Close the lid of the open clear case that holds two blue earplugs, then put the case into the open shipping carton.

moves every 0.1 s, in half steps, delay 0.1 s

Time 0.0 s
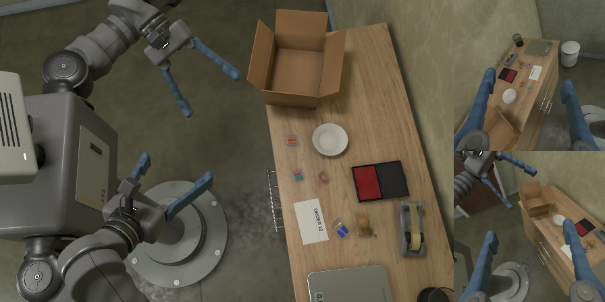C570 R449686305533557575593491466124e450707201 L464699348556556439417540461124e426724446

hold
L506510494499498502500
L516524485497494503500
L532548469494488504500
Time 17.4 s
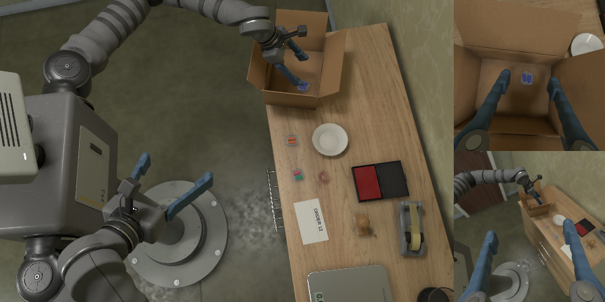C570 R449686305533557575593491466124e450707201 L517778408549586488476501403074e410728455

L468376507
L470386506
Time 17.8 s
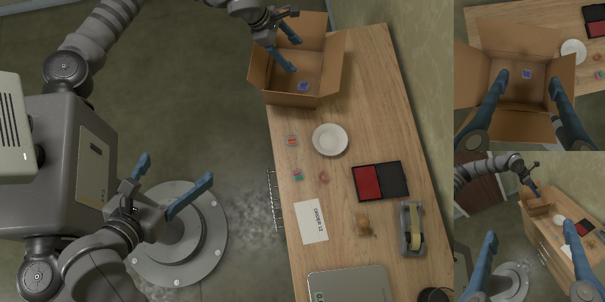C570 R449686305533557575593491466124e450707201 L511759409549586488476500403078e408720457

L489458502
L493478502500500500503
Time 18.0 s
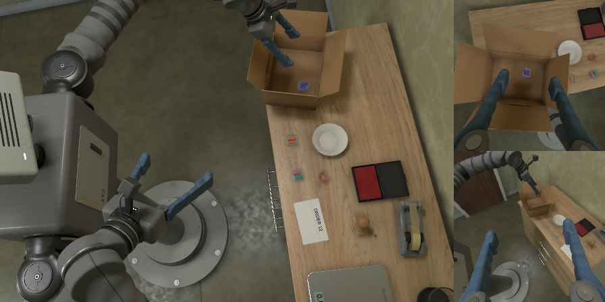C570 R449686305533557575593491466124e450707201 L510753410549586488476500403078e408719458

L497492501
hold
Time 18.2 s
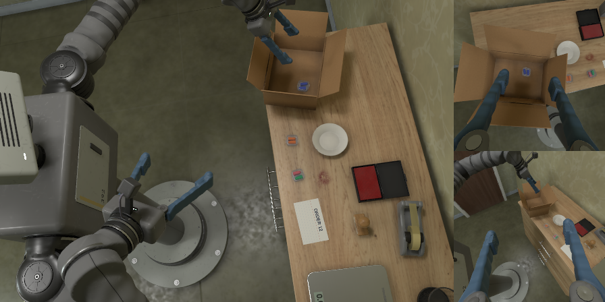C570 R449686305533557575593491466124e450707201 L509752410549587488475500403078e408718458

hold
hold
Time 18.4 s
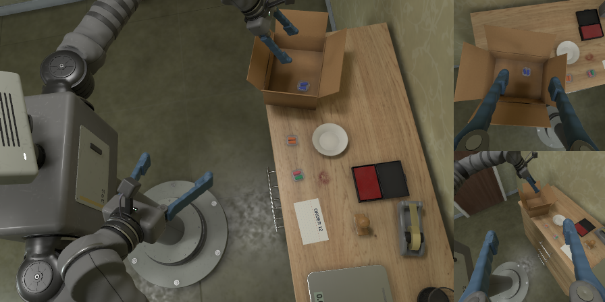C570 R449686305533557575593491466124e450707201 L509751410549586488476500403081e408718458

hold
hold
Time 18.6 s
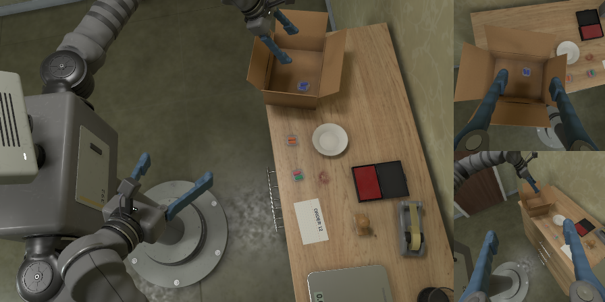C570 R449686305533557575593491466124e450707201 L509751410549586488476500403081e408718458

hold
hold
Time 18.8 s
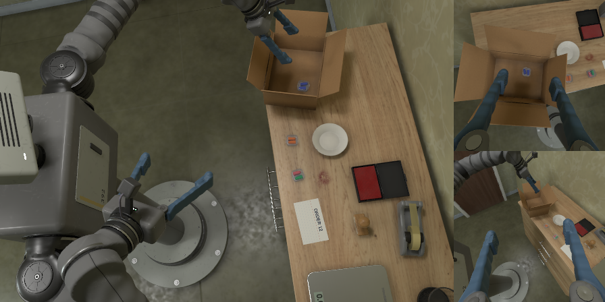C570 R449686305533557575593491466124e450707201 L509751410549586488476500403081e408718458

hold
hold
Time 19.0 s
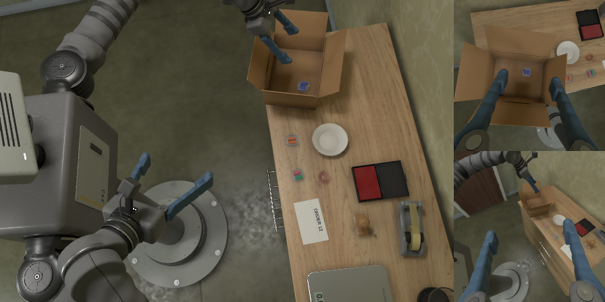C570 R449686305533557575593491466124e450707201 L509751410549586488476500403081e408718458

hold
hold
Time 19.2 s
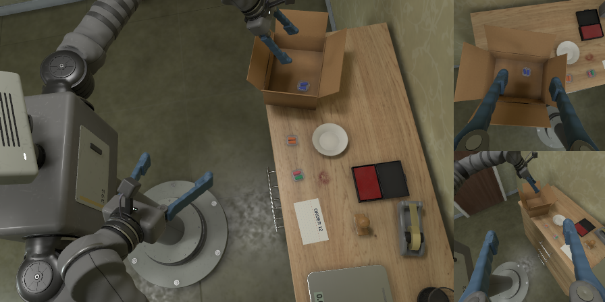C570 R449686305533557575593491466124e450707201 L509751410549586488476500403081e408718458

done
